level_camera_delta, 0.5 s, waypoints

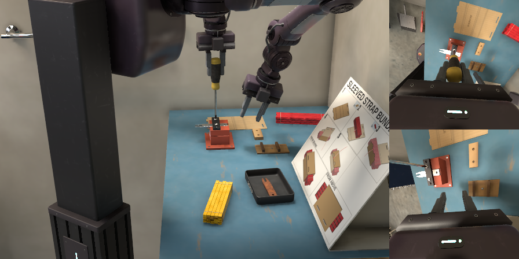R 158 589 1457, -32 93 20, 95 32 1, 40. L 54 474 1540, 0 100 0, 99 0 16, 29. Base. Camera 707, -1 40 92, 100 2 0

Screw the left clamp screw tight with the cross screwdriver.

R500500500500500500500 L500494499500419499471 B500500500
